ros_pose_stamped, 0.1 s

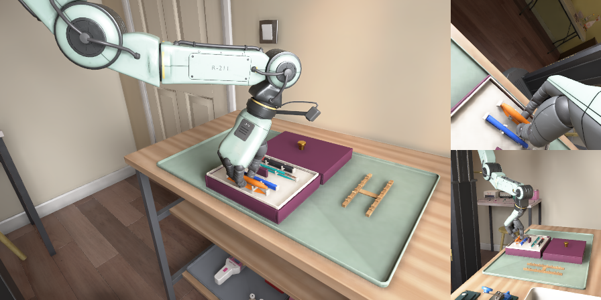R 512 -150 64, 20 33 -92, -94 -19 -27, 1, tips 20 42 148, 21 70 150, 8 53 78, -14 51 69. Camera 206 -623 422, 42 79 -45, 86 -50 -7
pose: {position: {x: 0.5121, y: -0.1499, z: 0.0642}, orientation: {x: -0.770, y: 0.607, z: 0.025, w: 0.196}}
gripper: {position: 0.0012}
thumb: {thumb_x: 0.0196, thumb_y: 0.0416, thumb_z: 0.1482}
index: {index_x: 0.0214, index_y: 0.0705, index_z: 0.1499}
middle: {middle_x: 0.0085, middle_y: 0.0535, middle_z: 0.0779}
ring: {ring_x: -0.0141, ring_y: 0.0505, ring_z: 0.0689}

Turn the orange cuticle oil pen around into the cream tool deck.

pose: {position: {x: 0.5120, y: -0.1499, z: 0.0643}, orientation: {x: -0.770, y: 0.607, z: 0.025, w: 0.196}}
gripper: {position: 0.0016}
thumb: {thumb_x: 0.0196, thumb_y: 0.0406, thumb_z: 0.1482}
index: {index_x: 0.0214, index_y: 0.0715, index_z: 0.1499}
middle: {middle_x: 0.0084, middle_y: 0.0530, middle_z: 0.0784}
ring: {ring_x: -0.0142, ring_y: 0.0506, ring_z: 0.0688}
